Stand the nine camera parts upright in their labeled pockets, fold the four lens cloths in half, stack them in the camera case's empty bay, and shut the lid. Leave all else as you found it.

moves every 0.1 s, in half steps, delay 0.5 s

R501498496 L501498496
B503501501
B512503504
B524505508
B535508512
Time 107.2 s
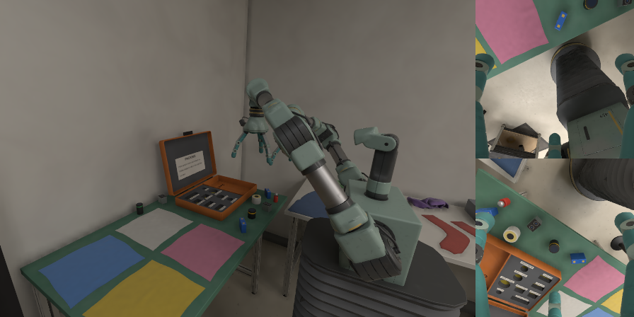C516 R565580509500600500459500409142t500418647i571541647m429541647e622547540 L520557458500600500541500591142t500582647i571459647m429459647e541527397

B543510514
B548512516
L501498496 B550512517
R508494497 B548511516
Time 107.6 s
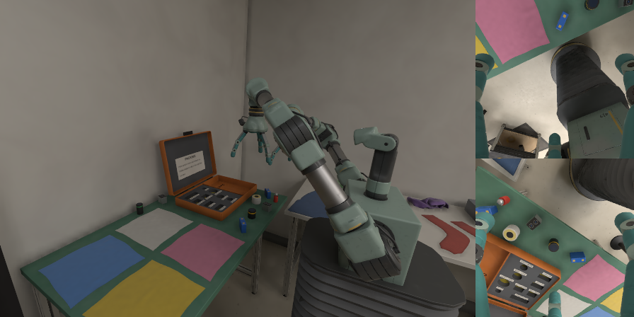C516 R563579508499600500460500409142t500418647i571541647m429541647e620547541 L518556457499600500540500591142t500582647i571459647m429459647e540527397

B543510514
B535508512
B525506509
B513503505
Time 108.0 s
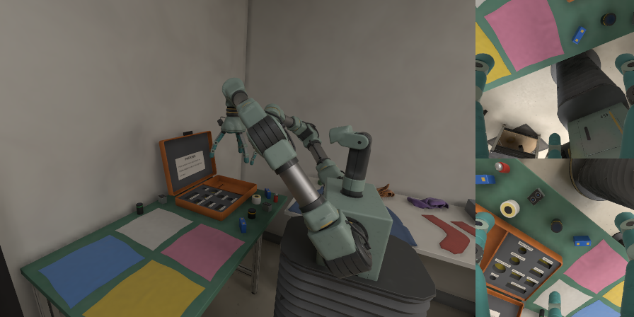C516 R538580510500600500463500407142t500418647i571541647m429541647e597547543 L495557457500600500536500593142t500582647i571459647m429459647e523527397

hold
hold
hold
hold
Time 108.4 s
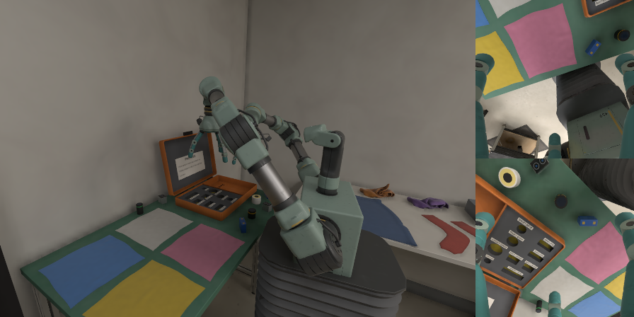C516 R518580510500600500467500406142t500418647i571541647m429541647e575547546 L477557455500600500533500594142t500582647i571459647m429459647e506526396

hold
hold
hold
hold
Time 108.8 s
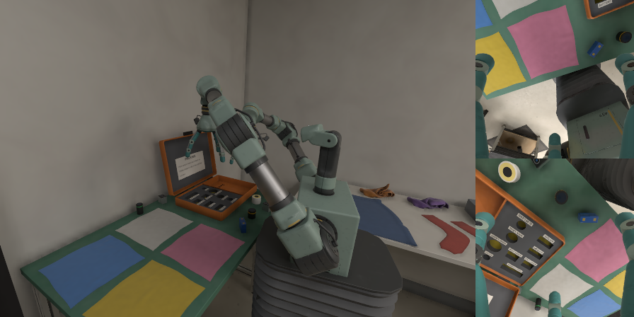C516 R517579509500600500468500405142t500418647i571541647m429541647e570547546 L477556454500600500532500595142t500582647i571459647m429459647e503526395

hold
hold
hold
hold
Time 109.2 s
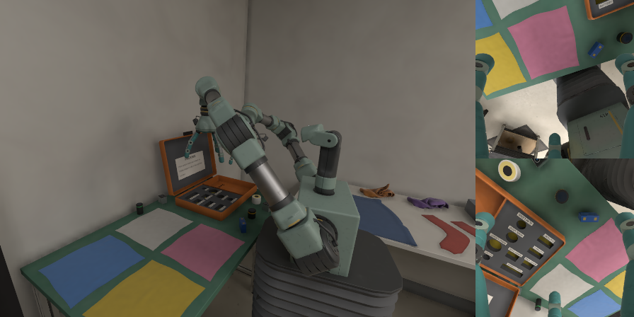C516 R516580509500600500468500405142t500418647i571541647m429541647e570547546 L475557455500600500532500595142t500582647i571459647m429459647e503527396

R501502496500496500500t500505500i496498500m504498500
R504506496500494500500t500512500i490494500m510494500
R507514496500488500500t500511500i490494500m510494500
R507522496500484500500t500509499i491495499m509495499
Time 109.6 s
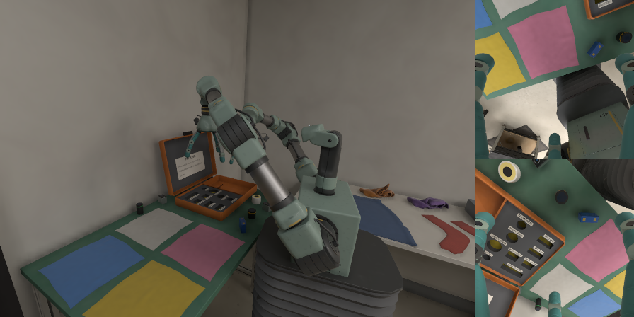C516 R516580509500600500468500405142t500418647i571541647m429541647e570547546 L476557454500600500532500595142t500582647i571459647m429459647e503526396

R507530496500478500500t500506500i491495500m509495500
R505536494500474500500t500505500i490494500m510494500
R508542494500470500500t500506500i490494500m510494500
R510548493500466500500t500507500i490494500m510494500
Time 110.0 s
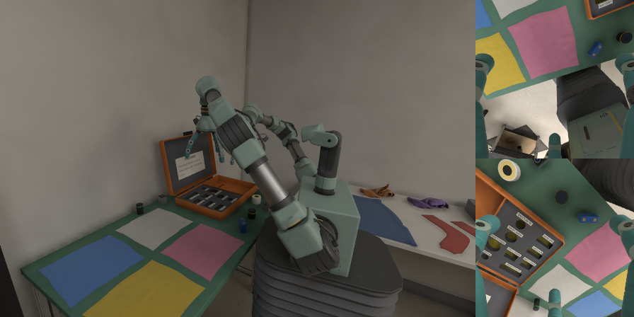C516 R516581509500600500470500405130t500427647i563537647m437537647e570547546 L476557454500600500532500595142t500582647i571459647m429459647e503527396

R511552491500464500500t500508500i490494500m510494500
R510554493500462500500t500508500i490494500m510494500
R510554493500462500500t500508500i496498500m504498500
R510554493500462500500t500508500i496498500m504498500
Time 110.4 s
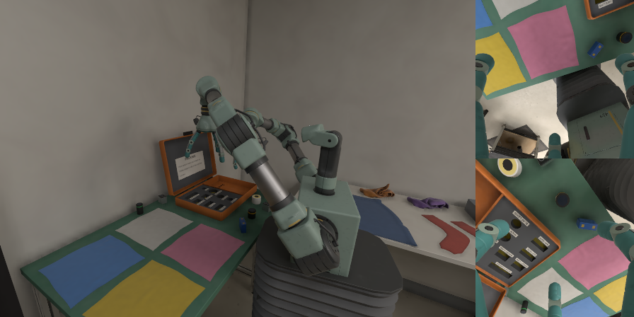C516 R517586509500600500482500402107t500435647i552530647m448530647e570550548 L476557454500600500532500595142t500582647i571459647m429459647e503527396

R511554491500462500500t500509500i497498500m503498500
R510554493500462500500t500500499i498499500m502499500
R510554493500462500500t500506499i489494498m511494498
R511554494501462501500t500504500i499499500m501499500
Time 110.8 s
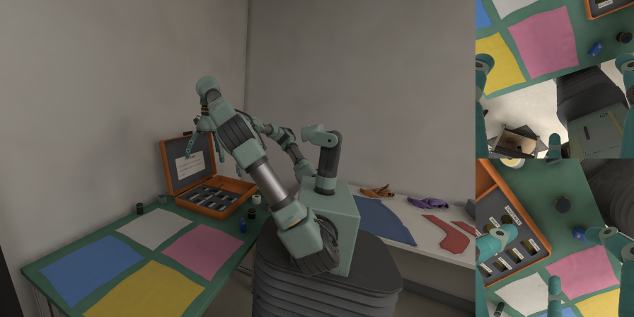C516 R518595508500600500503500400082t500445647i540523647m460523647e570555551 L476557454500600500532500595142t500582647i571459647m429459647e503527396

R511554494500462500500
R510552493500462500500t500502501
R510552493500462500500
R510554493500462500500t500501500
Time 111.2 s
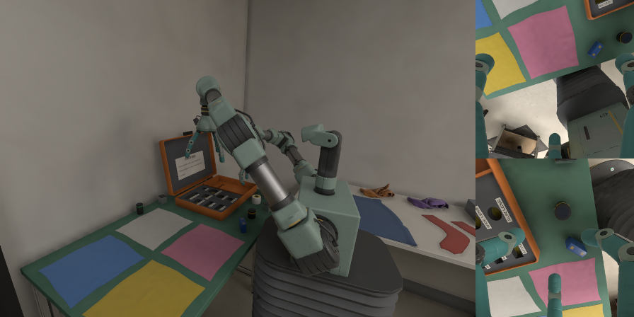C516 R520605507500600500526500403073t500452646i537521647m463521647e570560554 L476557454500600500532500595142t500582647i571459647m429459647e503527396

R510554493500462500500
R510554493500462500500
R510548493499466501500
R508542494500470500500
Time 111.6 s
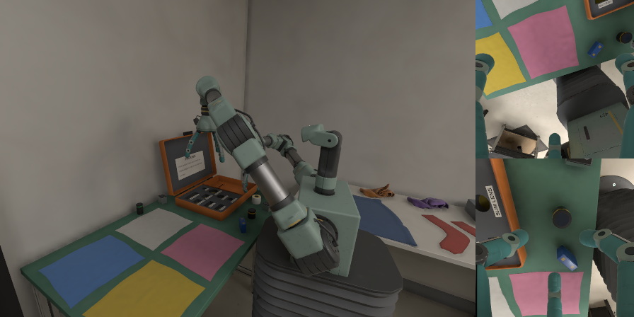C516 R521615507501600500546500411068t500457647i536520647m464520647e570565556 L476557454500600500532500595142t500582647i571459647m429459647e503527396

R508534494500476500500
R507528496501480501500
R505520494501484501500
R504514496500488500500
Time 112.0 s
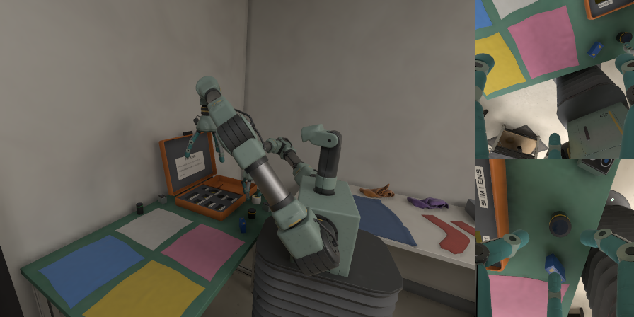C516 R523624506501600500565500424068t500458647i536521647m464521647e569570557 L476557454500600500532500595142t500582647i571459647m429459647e503527396

Re500498500
hold
hold
hold
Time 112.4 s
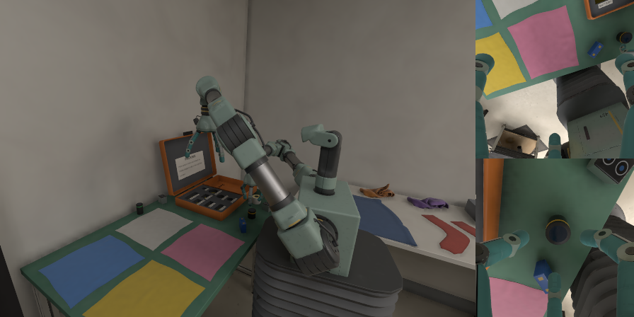C516 R524630505500600500575500433068t500458647i536521647m464521647e569573558 L476557454500600500532500595142t500582647i571459647m429459647e503527396

hold
hold
hold
R501496496
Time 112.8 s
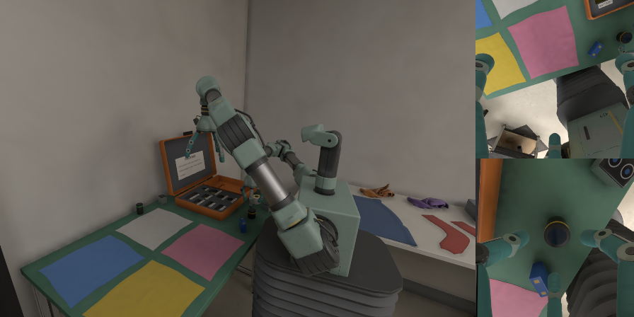C516 R524632505500600500578500437068t500458647i536521647m464521647e569574558 L476557454500600500532500595142t500582647i571459647m429459647e503526396

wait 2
R503502497t500501500i498499500m502499500
R504508498t500508499i490495498m510495498
R507518498t500503500i497498500m503498500
R508524500500500503500t500507499i492496498m508496498
R508534500t500500501i501501501m499501501
R507540501
R506540500t500498500
R503534500
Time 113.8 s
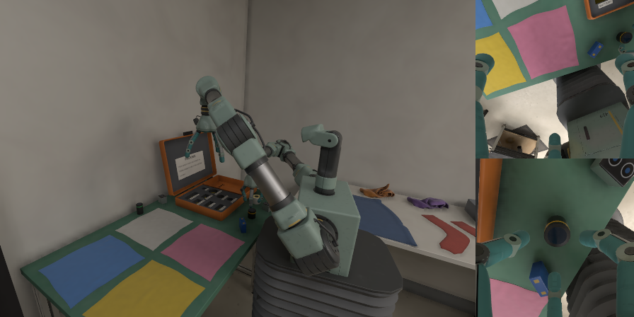C516 R524632505500600500578500437066t500459647i535520647m465520647e569574558 L476557454500600500532500595142t500582647i571459647m429459647e503527396

R500526497
R501518496i501500500m499500500
hold
hold
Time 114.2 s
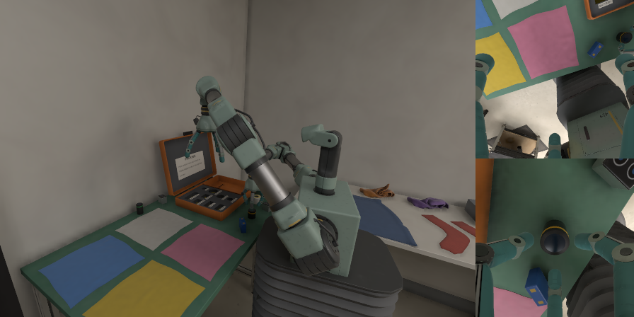C516 R525638505499600500578500437055t500463647i530518646m470518646e570577559 L476557454500600500532500595142t500582647i571459647m429459647e503527396

R501498499
hold
hold
hold
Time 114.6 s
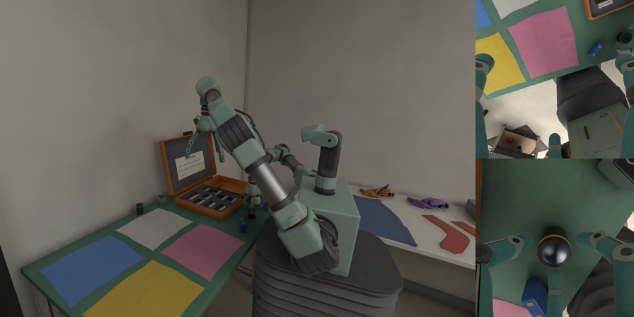C516 R525644505499600500578500437057t500463646i531518647m469518647e569580560 L476557454500600500532500595142t500582647i571459647m429459647e503527396

Rt500504501i495497500m505497500
hold
Rt500505500i495497500m505497500
Rt500506500i495497500m505497500
Rt500506500i495497500m505497500
Rt500506500i495497500m505497500
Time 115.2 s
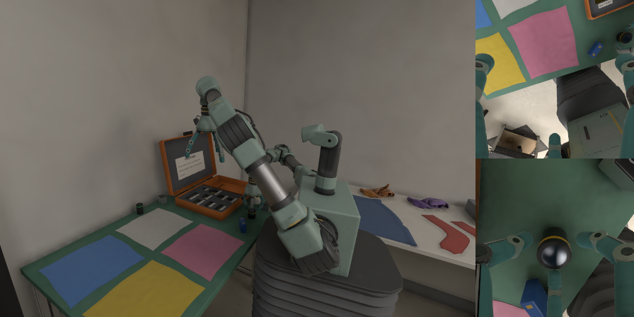C516 R525644505499600500578501437058t500463646i532518647m468518647e569580560 L476557454500600500532500595142t500582647i571459647m429459647e503527396

Rt500506500i495497500m501500500
Rt500502499i499499499m502499499
Rt500506498i493496497m508495497
Rt500510496i488493494m514491494
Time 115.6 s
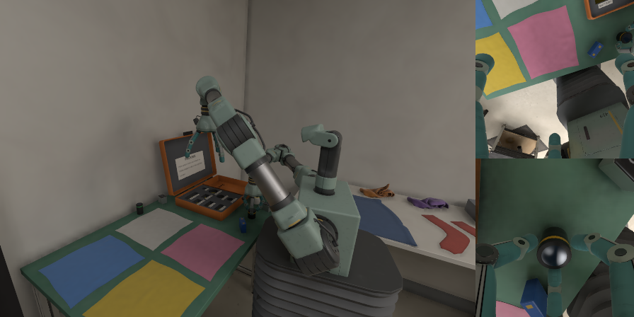C516 R525644505499600500578501437045t500469647i526515647m474515647e569580560 L476557454500600500532500595142t500582647i571459647m429459647e503527396

Ri487493494
hold
Ri488494495
hold
hold
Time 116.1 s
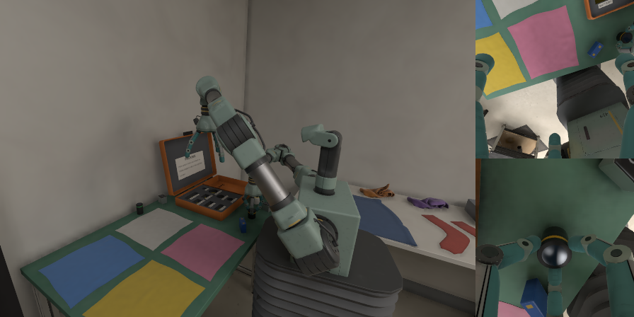C516 R525644506499600500578501437038t500473647i523513647m476514647e569580560 L476557454500600500532500595142t500582647i571459647m429459647e503527396

R500488497
R500476497
R500458497
R501444499
R500428500t500510496i487494495m514492494
R492420506501500499500t500512495i486493494m515491493
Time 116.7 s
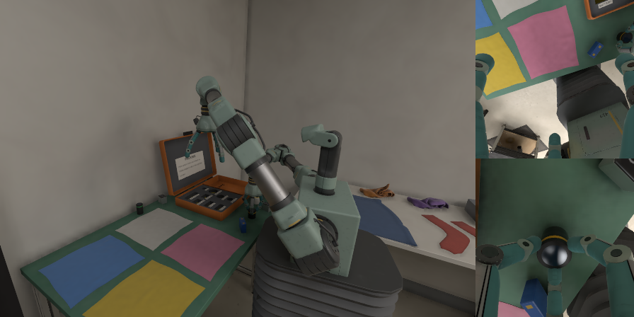C516 R525644505499600500578501437036t500474647i522512646m477513647e569580560 L476557454500600500532500595142t500582647i571459647m429459647e503527396

R471422522t500513495i484492493m517490492
R448434541t500513495i483491493m518489492
R426456559e490476490
R415476571e481484491
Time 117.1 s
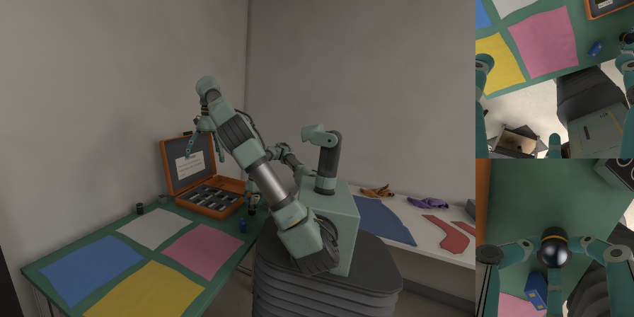C516 R525638506499600500578501437036t500474647i522512646m477513647e570578559 L476557454500600500532500595142t500582647i571459647m429459647e503526396

R411490575500500500500e474488490 L503498497
R409496577
R411498575
R411498575
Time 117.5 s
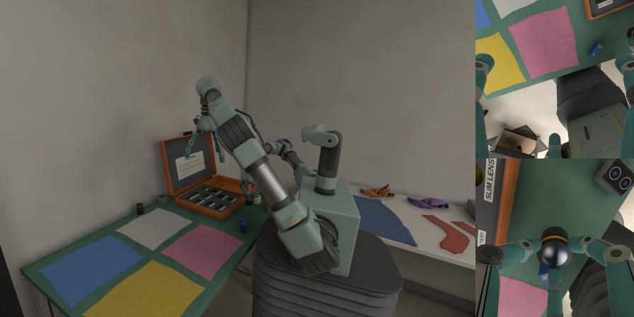C516 R520626510500600500578500437036t500474646i522513646m477514647e571572558 L476557454500600500532500595142t500582647i571459647m429459647e503526396

R411496575
R412496574
R420502568
R431510556
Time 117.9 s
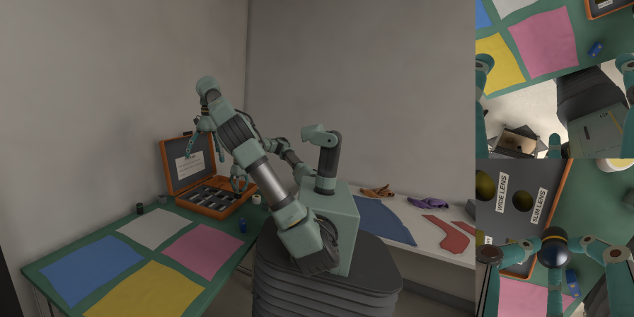C516 R504624523501600500578499437036t500474646i522512646m477514647e567570556 L476557455500600500532500595142t500582647i571459647m429459647e503526396

R453526538
R475536521
R492536506
R499528501
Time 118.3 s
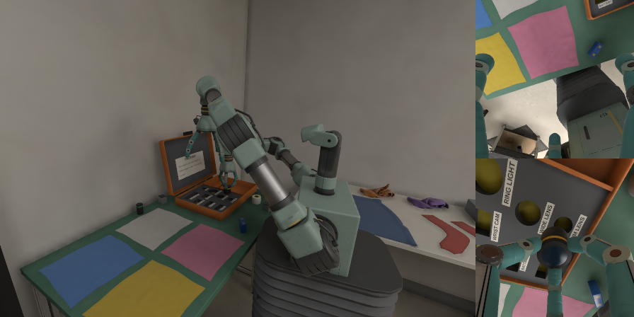C516 R489624537501600500578499437036t500474646i522512646m477514647e559569553 L476557455500600500532500595142t500582647i571459647m429459647e503526396

R501516499
hold
R501498496
hold
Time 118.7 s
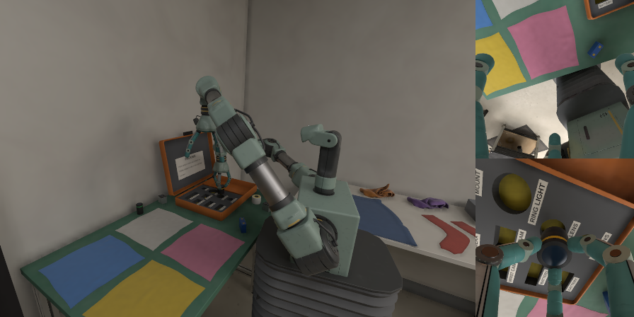C516 R481629543501600500578499437036t500474646i522512646m477513647e552571551 L476557455500600500532500595142t500582647i571459647m429459647e503526396

hold
hold
R503498497
hold
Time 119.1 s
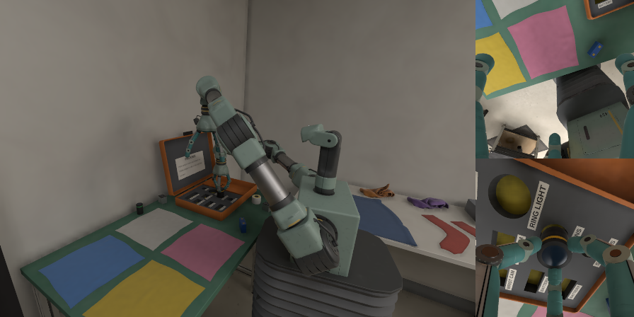C516 R481633544500600500578500437036t500474646i522512646m477513647e551573551 L476557455500600500532500595142t500582647i571459647m429459647e503526396

R501502496
R500504497
R500508497
R501510499
R503514497
R503516497
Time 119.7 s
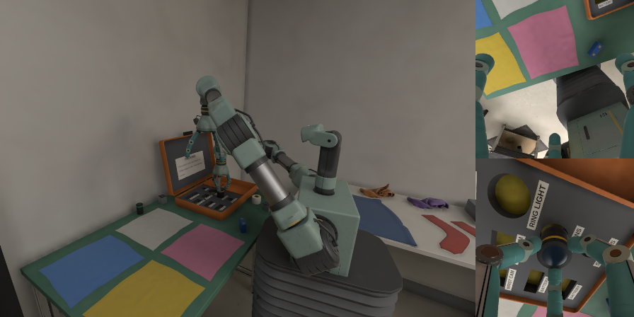C516 R481633544500600500578500437036t500474646i522512646m477513647e551573552 L476557455500600500532500595142t500582647i571459647m429459647e503526396

R501516496
R501512496
R503510497
R503508497
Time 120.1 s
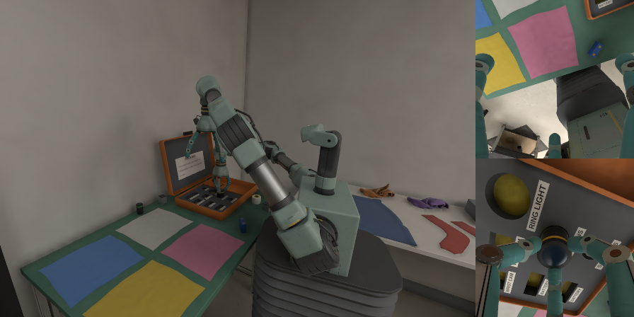C516 R481635544500600500578500437036t500474646i522512646m477513647e551574552 L476557455500600500532500595142t500582647i571459647m429459647e503526396

R501506499
hold
hold
hold
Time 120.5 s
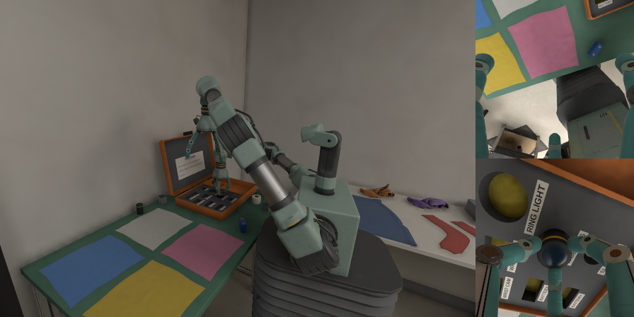C516 R481638543500600500578500437036t500474646i522512646m477513647e551576552 L476557455500600500532500595142t500582647i571459647m429459647e503526396

hold
Rt500507498i491496497m509494497
Rt500499500i499500500m501500500
R503498497t500498500i501501500m499501500
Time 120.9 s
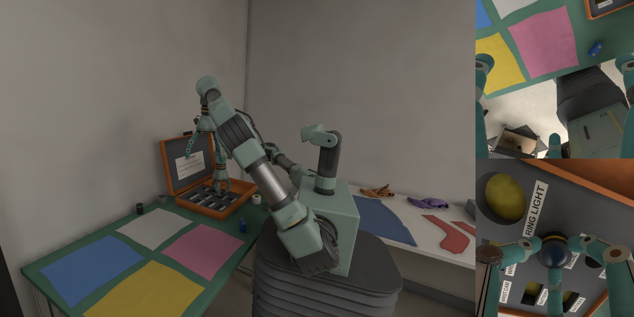C516 R481640544500600500578500437036t500474646i522512646m477513647e551577552 L476557455500600500532500595142t500582647i571459647m429459647e503526396

Rt500498500i502501500m498501500
Rt500497500i503502500m497502500
Rt500494500i506504500m495503500
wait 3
Ri501500500
hold
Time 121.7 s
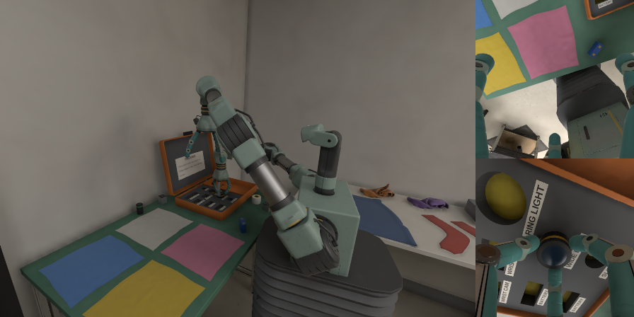C516 R481640544500600500578500437042t500471647i524514647m474515647e551577552 L476557454500600500532500595142t500582647i571459647m429459647e503526396

hold
R501484496t500495500i504502500m496502500
R501472496
R501454496
R504444493500498500500
R513442474500492500500
R527446451500482500500
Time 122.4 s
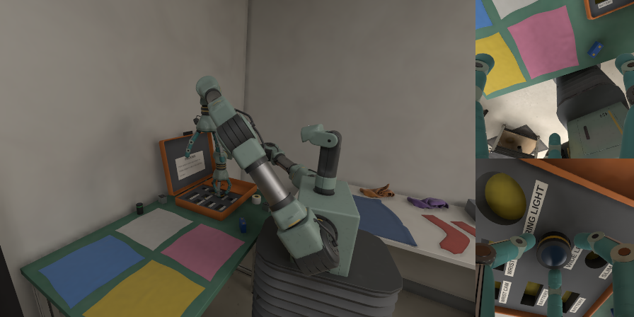C516 R481640544500600500578500437053t500466647i530517647m470517647e551577552 L476557454500600500532500595142t500582647i571459647m429459647e503526396

R541462421500472500500
R552478401500464500500
R558492388500458500500
R561498385500456500500
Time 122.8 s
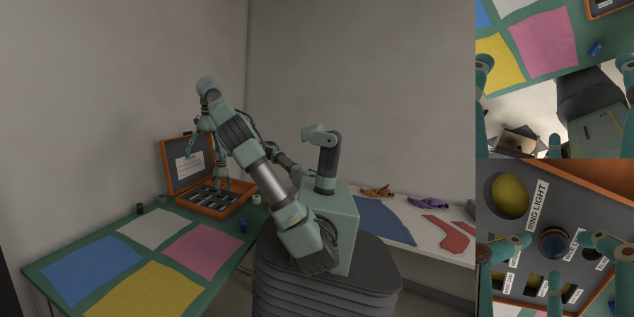C516 R481634543500600500578500437061t500461647i533519647m466519647e551574552 L476557455500600500532500595142t500582647i571459647m429459647e503526396

R563498383500456500500
R563498383499456499500
R561498382499456499500
R561498382499456499500
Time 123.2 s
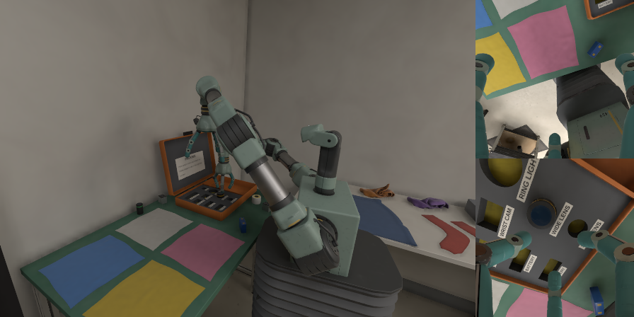C516 R486627533500600500586500449062t500461647i533519647m466519647e554570552 L476557454500600500532500595142t500582647i571459647m429459647e503526396

R561498382500456500500e462486476
R563500383499456499500e457484470
R560512386499458499500
R554526395499462499500
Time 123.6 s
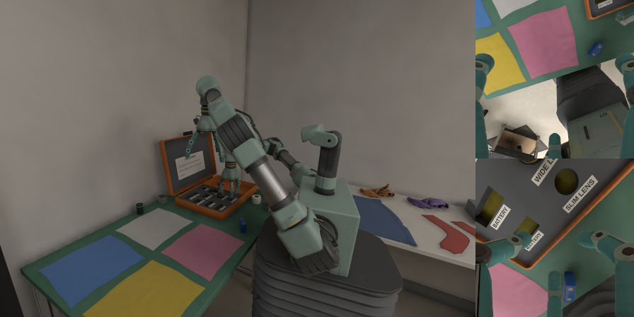C516 R496627513499600501596501472062t500461647i533519647m466519647e555569552 L476557454500600500532500595142t500582647i571459647m429459647e503526396

R543550422499472499500
R525566452500482500500
R512570478
R504562493
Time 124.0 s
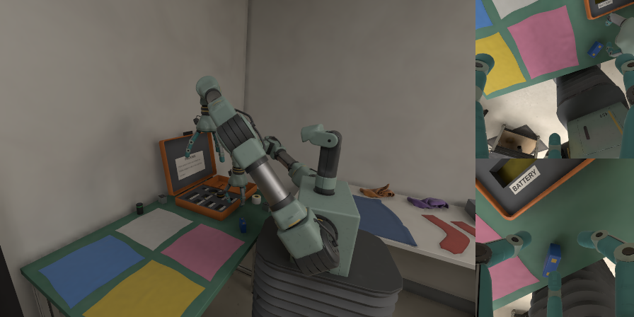C516 R506628494500600501600500498062t500461647i533519647m466519647e550567548 L476557454500600500532500595142t500582647i571459647m429459647e503526396

R503544497
R501526499
hold
R500502497
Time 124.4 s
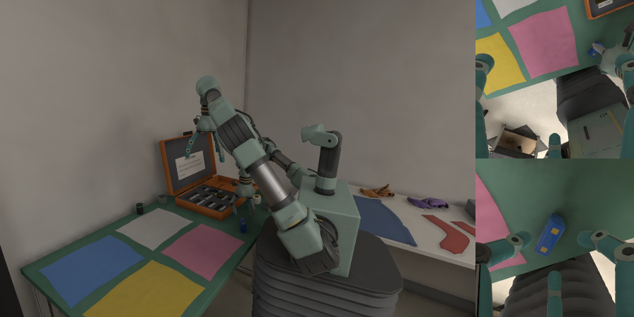C516 R514635479500600500599500517062t500461647i533519647m466519647e540569543 L476557454500600500532500595142t500582647i571459647m429459647e503526396

hold
hold
Rt500506500i495497500m506497500
hold
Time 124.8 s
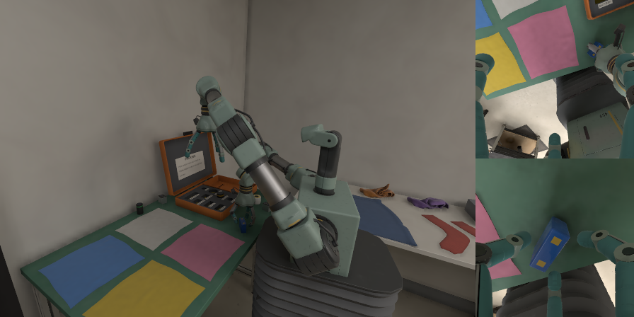C516 R514644479500600500598500518062t500461647i533519647m466519647e537575543 L476557455500600500532500595142t500582647i571459647m429459647e503526396

Rt500506500i495497500
Rt500506500i495497500m506497500
Rt500506500i495497500m506497500
Rt500506500i495497500m506496500
Rt500506500i495497500m506496500
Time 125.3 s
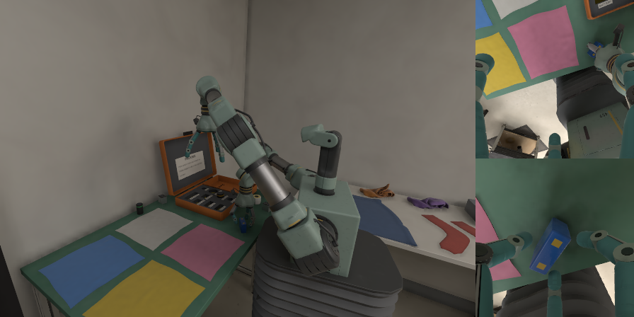C516 R514644479500600500598500518056t500464647i531518647m469518647e537575543 L476557454500600500532500595142t500582647i571459647m429459647e503526396

Rt500506500i495497500m506496500
Rt500501499i495497499m506496499
Rt500500499i499499499m507496499
Rt500502499i499499499m502498499
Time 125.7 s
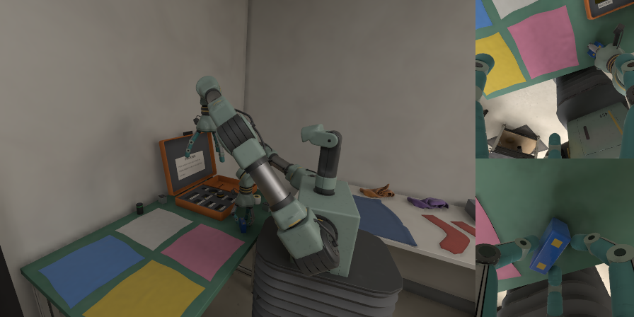C516 R514644479500600500598500518041t500472647i525515647m475515647e537575543 L476557454500600500532500595142t500582647i571459647m429459647e503526396

Rt500509498i494496498m506496497
Rt500514495i487492494m510493494
Rt500516494i484490492m515489491
Ri488490493m513488492
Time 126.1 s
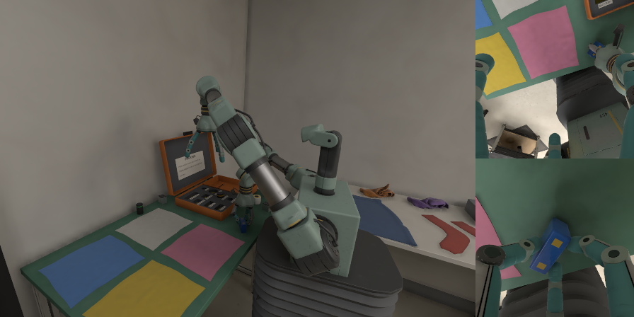C516 R514644479500600500598500518032t500474647i520512647m481512648e537575543 L476557454500600500532500595142t500582647i571459647m429459647e503526396

Rm510490494
Ri493492495m509490494
hold
hold
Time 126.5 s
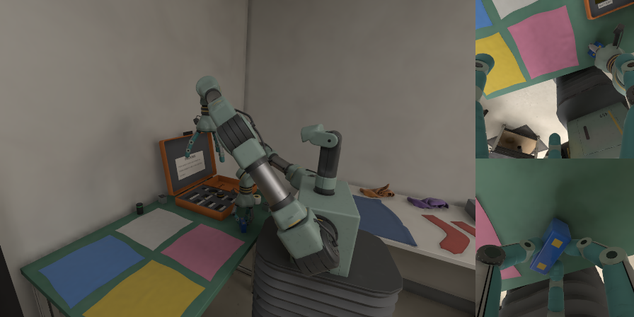C516 R514644479500600500598500518024t500476647i515511645m486511646e537575543 L476557454500600500532500595142t500582647i571459647m429459647e503526396

R503486497
R503474497m505490495
R501458499
R501444499
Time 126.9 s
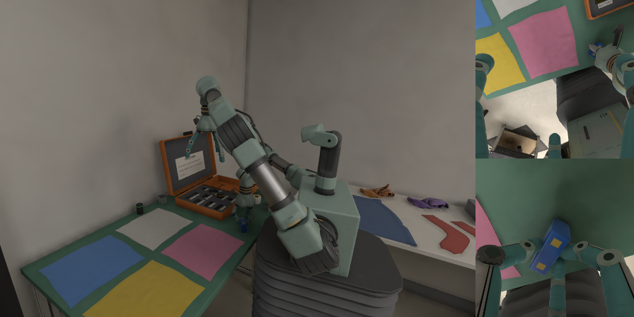C516 R514644479500600500598500518019t500476647i510510643m491510644e537575543 L476557454500600500532500595142t500582647i571459647m429459647e503526396

R497426500500502500500i495491496m505489495
R490416507500504500500
R468418525499514501500
R445432547500524503500
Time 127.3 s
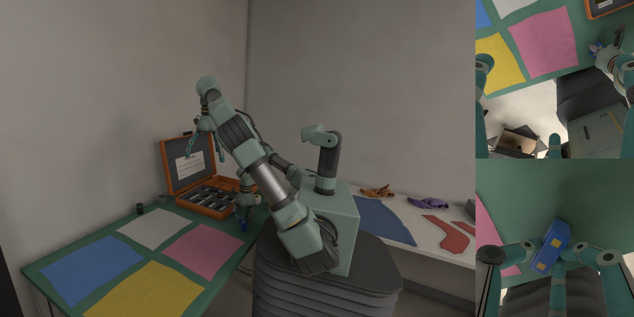C516 R514642479500600500598500518018t500476647i509510643m492510644e538574543 L476557455500600500532500595142t500582647i571459647m429459647e503526396

R424456566502536504500
R412478577502540504500
R405492581503542506500
R407496582503542506500i496491496m504488495
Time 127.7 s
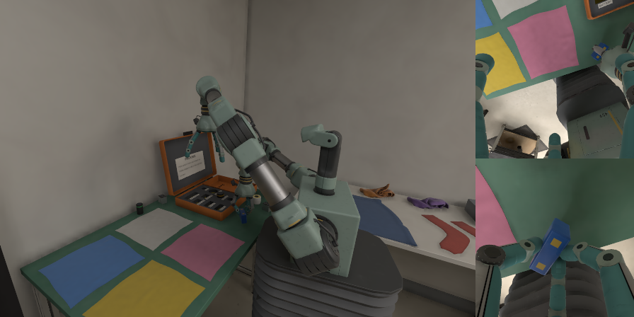C516 R513630480500600500599500516018t500476647i509510643m492510643e541568543 L476557454500600500532500595142t500582647i571459647m429459647e503526396

R407498582503542506500
R407496580502542507500
R405498581502542507500
R408498578503542506500
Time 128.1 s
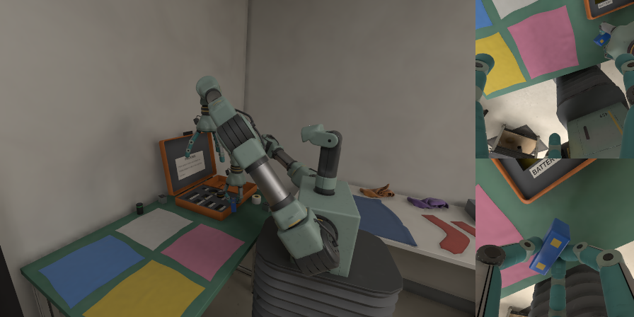C516 R500624491498600500600502497018t500475647i509510643m492510643e545564545 L476557455500600500532500595142t500582647i571459647m429459647e503526396

R419510572503538506500t500516493i497490497
R433520557503530506500
R457536537502520504500
R478544518
